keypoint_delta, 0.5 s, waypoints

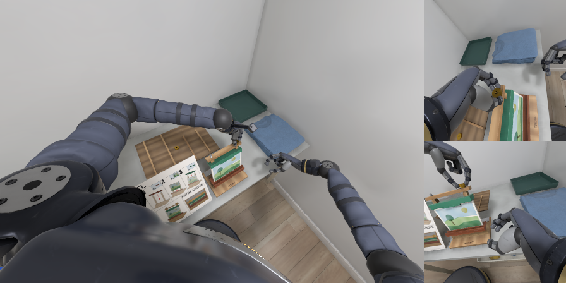R 282 642 297, -74 64 -18, -23 0 97, 25, tips 16 27 124, 23 68 126, 7 67 125, -10 40 66, -22 39 60. L 113 545 384, 12 98 -18, -44 -11 -89, 19, tips 16 -30 124, 24 -64 125, 7 -65 125, -10 -43 56, -22 -42 51. Base. Head 22 55. Camera 1586, 0 82 57, 100 0 0

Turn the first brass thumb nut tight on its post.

R499499500498500504500500496t500500500i500500500m500500500r500500500l500500500 L498499500498505520503496477t502474490i498512496m499514494r500500500l500500500 B500500500 E499500
